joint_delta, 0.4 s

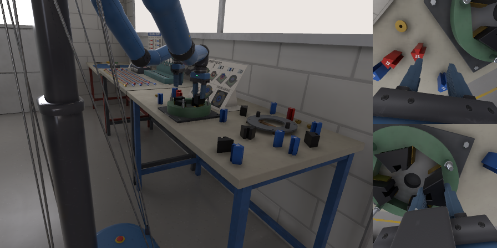R joints -38 46 45 0 -92 22, 560 153 111, 0 0 -100, 26 -96 0, 37. L joints 20 32 74 0 -106 104, 588 399 129, 0 0 -100, -83 -55 0, 48. Torso joints 805. Base. Camera -223 -827 402, 55 76 -34, 82 -57 4

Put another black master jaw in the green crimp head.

R501497489500513500489 L500499503500499500500 B500500500
